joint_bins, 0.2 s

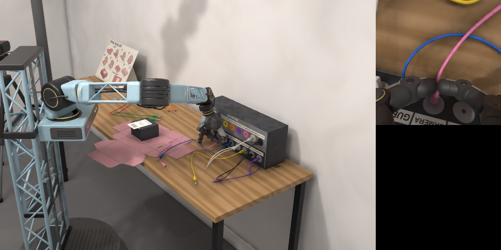R joints 32 78 70 102 -99 60 -58, 792 165 39, 30 4 -95, -64 75 -17, 0, tips 0 -13 158, 30 113 167, 0 8 160, -30 106 171. Torso joints 538. Base. Camera 611 -1929 1112, 1 91 -42, 100 -1 0

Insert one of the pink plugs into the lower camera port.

127 128 128 127 128 128 128 0 128 125 130 128 132 126 128 134 132 128 132 125 128 128 128 128
